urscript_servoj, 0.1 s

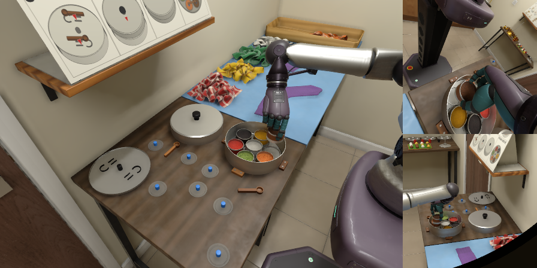R joints 83 90 90 100 -55 98 -100, 369 -160 951, -1 -2 -100, -49 87 -1, 33, tips 15 14 124, 15 79 125, 6 45 63, -10 43 56, -22 42 51. Torso joints 744. Base. Camera 226 444 1465, 44 -60 -67, -82 -57 -3
servoj([1.4464, 1.5761, 1.5771, 1.7372, -0.9554, 1.7190, -1.7379])
rq_move(168)
set_thumb([0.015, 0.014, 0.124])
set_index([0.015, 0.079, 0.125])
set_middle([0.006, 0.045, 0.063])
set_ring([-0.010, 0.043, 0.056])
set_little([-0.022, 0.042, 0.051])
set_torso([0.744])
set_base([0.000, 0.000, 0.0000])

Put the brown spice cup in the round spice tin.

servoj([1.4463, 1.5783, 1.5689, 1.7347, -0.9643, 1.7179, -1.7435])
rq_move(208)
set_thumb([0.016, 0.031, 0.122])
set_index([0.017, 0.063, 0.123])
